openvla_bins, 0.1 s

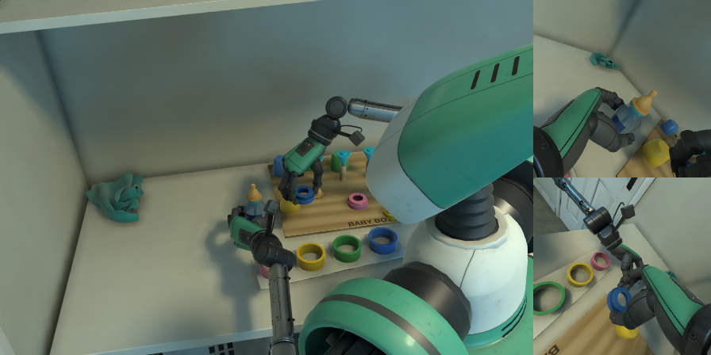R 88 39 1253, 6 81 58, -87 33 -37, 46, tips 15 15 124, 24 75 125, 7 77 125, -9 41 57, -21 41 52. L -28 90 1289, 27 -27 92, 96 10 -26, 46, tips 15 -16 124, 24 -76 125, 7 -77 125, -10 -43 56, -22 -42 51. Base. Camera 883, -6 -82 -57

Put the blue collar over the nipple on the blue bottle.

118 123 120 127 115 120 83 128 128 128 128 128 128 128 128 128 128 128 128 128 128 128 128 128 128 128 128 128 82 128 128 128 128 128 128 128 128 128 128 128 128 128 128 128 128 128 128
